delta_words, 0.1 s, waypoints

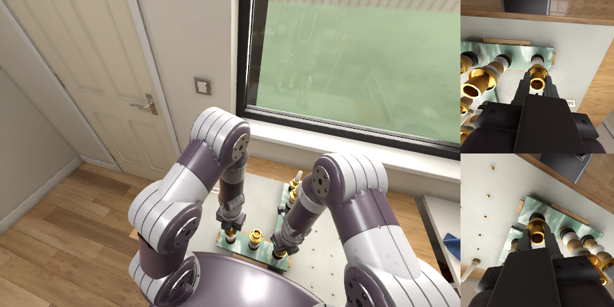R 191 757 214, 0 100 0, -95 0 -30, 29. L 2 727 278, 0 100 -1, -90 0 43, 29. Base. Camera 890, 0 74 67, 100 0 0

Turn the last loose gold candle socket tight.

R right 1 near 1 ccw 1 close 12 L left 1 near 1 tipaway 0 close 12 B501500500
